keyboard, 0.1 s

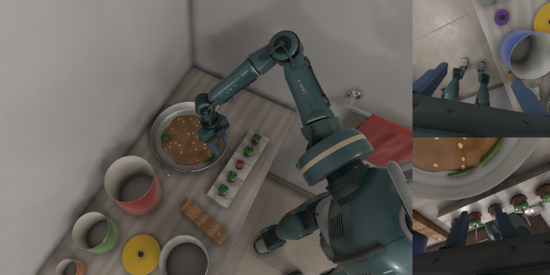R 58 971 461, 29 91 -30, 73 -1 68, 42. L 27 780 -73, 0 100 0, -42 0 91, 110. Base. Camera 1083, 0 89 46, 100 -1 0

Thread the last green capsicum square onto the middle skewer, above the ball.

R> a11 f2 w4 e4
